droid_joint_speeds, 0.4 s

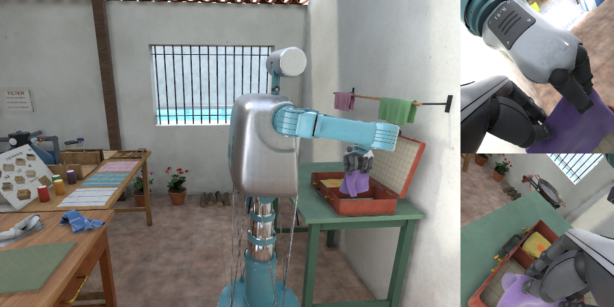R joints 87 24 -100 94 100 -44 -28, 428 14 230, 0 0 -100, 0 100 0, 4, tips 15 32 125, 22 50 125, 5 52 126. L joints 81 21 -88 73 106 -56 -47, 504 15 231, 0 0 -100, -1 100 0, 1, tips 16 -33 125, 22 -50 126, 4 -48 126. Torso joints 403. Base. Camera -269 -1193 682, 9 96 -27, 100 -9 0

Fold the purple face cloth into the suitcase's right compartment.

[-0.05, 0.15, 0.05, -0.01, 0.07, -0.06, -0.20, 1.00, 0.000, 0.000, 0.000, 0.000, 0.000, 0.000, 0.000, 0.000, 0.000, -0.02, -0.24, 0.03, -0.25, -0.01, -0.02, -0.04, 1.00, 0.000, 0.000, 0.000, 0.000, 0.000, 0.000, 0.000, 0.000, 0.000, 0.000, 0.000, 0.000, 0.000]
